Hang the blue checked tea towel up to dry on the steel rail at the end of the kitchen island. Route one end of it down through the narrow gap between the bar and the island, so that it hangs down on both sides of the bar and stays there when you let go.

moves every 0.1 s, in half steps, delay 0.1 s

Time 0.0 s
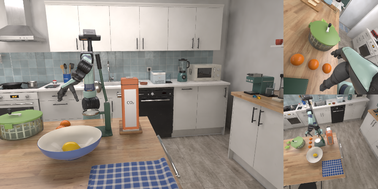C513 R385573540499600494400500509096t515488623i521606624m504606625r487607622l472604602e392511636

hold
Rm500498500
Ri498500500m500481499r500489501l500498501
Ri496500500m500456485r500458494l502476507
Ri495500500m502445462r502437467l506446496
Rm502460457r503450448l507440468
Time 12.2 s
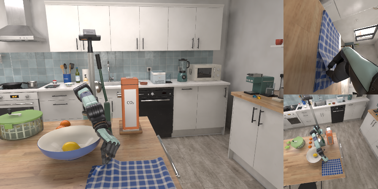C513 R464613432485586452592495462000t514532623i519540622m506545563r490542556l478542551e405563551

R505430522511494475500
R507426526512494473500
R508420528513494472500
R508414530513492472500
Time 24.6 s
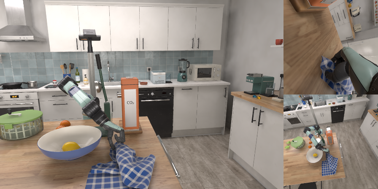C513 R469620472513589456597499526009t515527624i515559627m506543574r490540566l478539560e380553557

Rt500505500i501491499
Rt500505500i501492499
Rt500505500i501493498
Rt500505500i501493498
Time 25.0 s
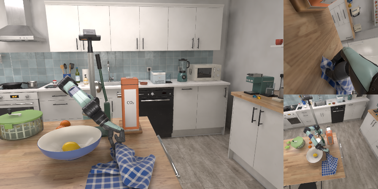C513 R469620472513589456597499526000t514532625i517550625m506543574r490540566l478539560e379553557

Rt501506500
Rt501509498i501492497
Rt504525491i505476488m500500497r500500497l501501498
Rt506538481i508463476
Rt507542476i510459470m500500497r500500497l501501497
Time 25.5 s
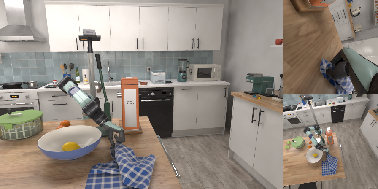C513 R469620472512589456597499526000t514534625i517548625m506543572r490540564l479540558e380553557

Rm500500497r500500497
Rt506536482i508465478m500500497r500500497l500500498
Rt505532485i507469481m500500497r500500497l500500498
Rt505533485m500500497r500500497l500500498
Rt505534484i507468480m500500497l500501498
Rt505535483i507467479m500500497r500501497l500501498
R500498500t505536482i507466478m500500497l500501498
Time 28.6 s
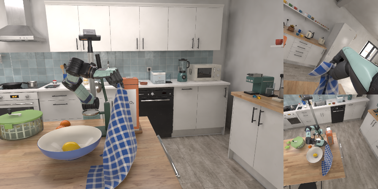C513 R476537478563577507576440475000t514535624i517548625m506545563r490543556l478542551e388548560

R489380522521510478500
R488380527517510480500
R484380531513514482500
R483378536506516487500
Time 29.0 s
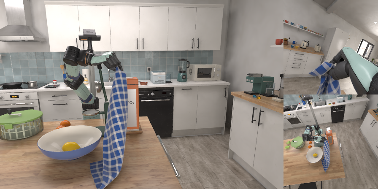C513 R475517482573567512566435464000t513535624i517548625m506545563r490543556l478542551e389544563

R482378540499522489500
R485380542492526494500
R488384545487532497500
R494392542484534500500
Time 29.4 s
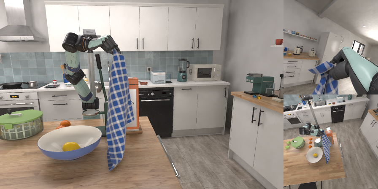C513 R472496488578563502558431456000t513535624i517548625m506545563r490543556l478542551e387534573

R502402538482536500500
R511414533480536502500
R521426528479536500500
R533434523479536500500
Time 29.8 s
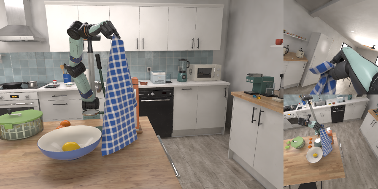C513 R473480493575563480549426453000t513535624i517548625m506545563r490543556l478542551e388525585

R546448517479536500500
R558456512479536500500
R566468505477536499500
R571478499477534499500
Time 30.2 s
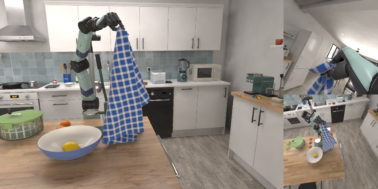C513 R480471495569559458539421453000t513535624i517548625m506545563r490543556l478542551e394520594

R572486498478532498500
R572490495478530498500
R564492496481526497500
R551494498483522499500
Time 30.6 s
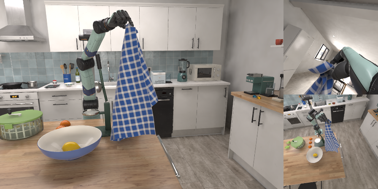C513 R492469494560552440530415456000t513535624i517548625m506545563r490543556l478542551e403519599

R531496500
hold
hold
hold
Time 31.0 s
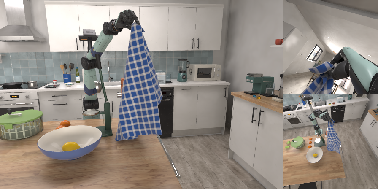C513 R497468494555548432527413459000t513535624i517548625m506545563r490543556l478542551e407519600

hold
hold
hold
hold
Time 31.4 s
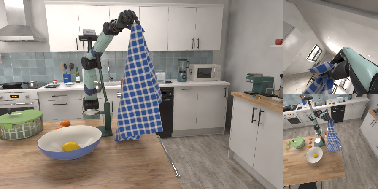C513 R497468494555548432527413459000t513535624i517548625m506545563r490543556l478542551e407519600

hold
hold
hold
hold
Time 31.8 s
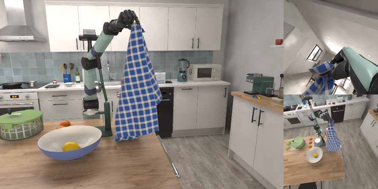C513 R497468493555548432527413459000t513535624i517548625m506545563r490543556l478542551e407519600

R513498513499506502500
R527494530500510503500
R546488554497514503500
R559484570496516505500
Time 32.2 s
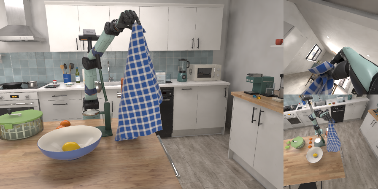C513 R499468496553549430526413459000t513535624i517548625m506545563r490543556l478542551e411518604

R574478583495516503500
R583474590493514502500
R589474590493508499500
R590474588490502497500
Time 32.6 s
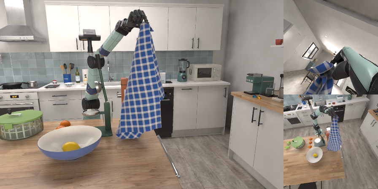C513 R511464509546547425524412459000t513535624i517548625m506545563r490543556l478542551e420518611

R590476583487496494500e544510516
R589478577484492492500
R584480571479490488500
R575484560480488486500
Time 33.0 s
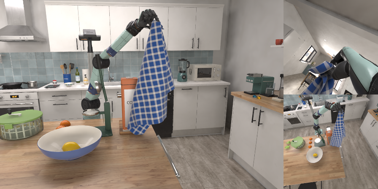C513 R526460523549540422522408466000t513535624i517548625m506545563r490543556l478542551e427520614

R538496524492490494500
R493504484506494502500
R456512453515500510500
R441516440517500511500
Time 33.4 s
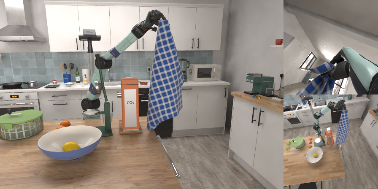C513 R531459526553536423520407470000t513535624i517548625m506545563r490543556l478542551e428520613

R435518438515502510500
R433518436512502507500
R436520436508502506500
R437520435505504504500
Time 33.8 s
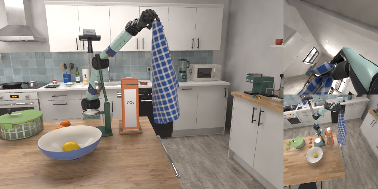C513 R521462516550545426525411463000t513535624i517548625m506545563r490543556l478542551e422519609

R440518434502506501500i509460471
R443516434500508500500
R446514434500510500500
R450514435500512500500
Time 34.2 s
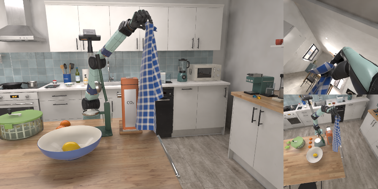C513 R511466505548546425525411461000t513535624i517548625m506545563r490543556l478542551e418519606

R458512444500512500500
R468508455500510500500
R479504472
R490502484500504500500
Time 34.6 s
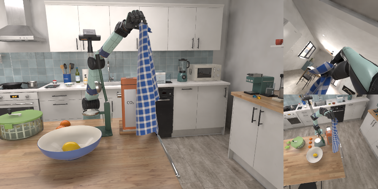C513 R504467496543546422522411459000t513535624i517548625m506545563r490543556l478542551e417520604

hold
hold
hold
hold
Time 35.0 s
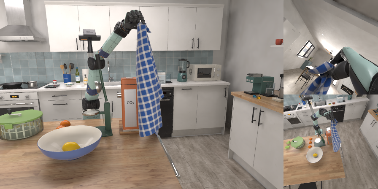C513 R503468494542546422522411459000t513535624i517548625m506545563r490543556l478542551e418520603

hold
hold
hold
hold
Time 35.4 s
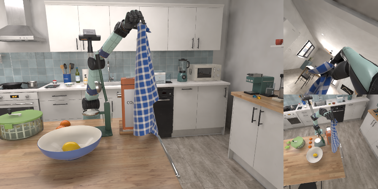C513 R503468494542546422522411459000t513535624i517548625m506545563r490543556l478542551e418520603

hold
R502516501505502504500
R506532502510502506500
R512554502516504508500
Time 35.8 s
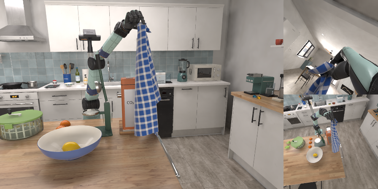C513 R503469494541548422523412458000t513535624i517548625m506545563r490543556l478542551e418520604

R514568502521506509500
R519580503524508512500
R522586505524510512500
R526590509522510511500
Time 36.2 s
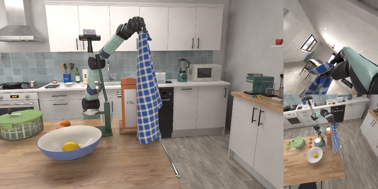C513 R505480495536559427526419447000t513536624i517548625m506545563r490543556l478542551e419519605

R529592509521512509500
R534594513518514507500
R541596516516514506500
R547596521515516504500
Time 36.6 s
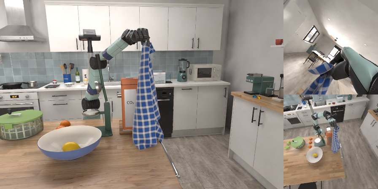C513 R510496497528568432525427437000t513536624i517548625m506545563r490543556l478542551e422520608

R552596525513516503500
R555598528513518503500
R555598531512518505500
R556602533509518505500
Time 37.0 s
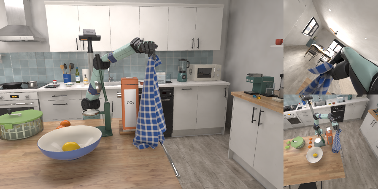C513 R518513501520574436520432429000t513536624i517548625m506545563r490543556l478542551e429521611

R555608538507518504500
R549612541503516503500
R546618541500516503500e539514519
R538620542499518502500
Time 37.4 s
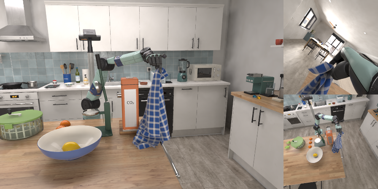C513 R527531507513576437514436425000t512536624i517548625m506545563r490543556l478542551e436524614

R538624542496518502500
R537622544494518501500
R541622542494516501500
R551616542496514499500
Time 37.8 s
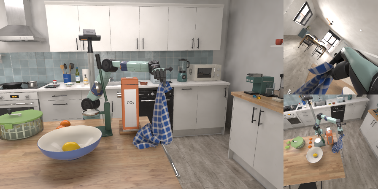C513 R533552514506575434507434425000t512536624i517548625m506545563r490543556l478542551e444528618

R563608543497510500500
R581592544500506500500
R598574542503500500500
R611558538506496499500
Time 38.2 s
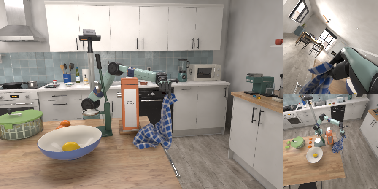C513 R544569521502574433503433426000t512536624i517548625m506545563r490543556l478542551e456537619

R618548536506490499500
R621544533506488499500
R621544530504486501500
R619550529503482500500
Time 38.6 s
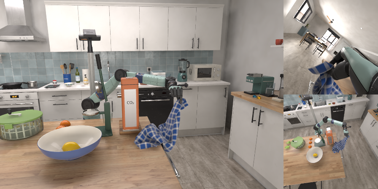C513 R564577527506576435507435424000t512536624i517548625m506545563r490543556l478542551e469551616

R612560528498478499500
R603572529495470496500i509460471
R596584528493466496500
R586594528491464495500
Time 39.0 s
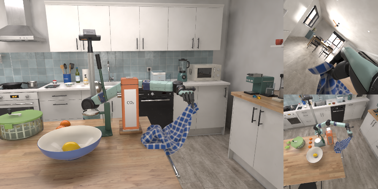C513 R583587532514576436517435426000t512536624i517548625m506545563r490543556l478542551e477566615

R576604527490464497500
R565612528491466495500
R555618528493472496500
R542622527496480499500
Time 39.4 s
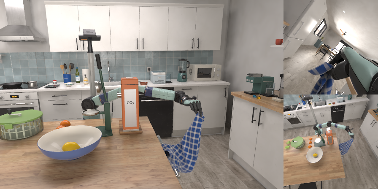C513 R596604537528572437529430434000t512536624i517548625m506545563r490543556l478542551e481574617

R532626527500488500500
R520628529503492503500
R510630529507494504500
R499630526510496506500e512546502
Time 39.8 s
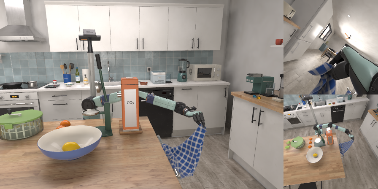C513 R601626542533572439534431437000t512536624i517548625m506545563r490543556l478542551e485585619

R491628524515496507500e507534498
R486618520521492512500
R482606516527488517500
R480586509532484521500
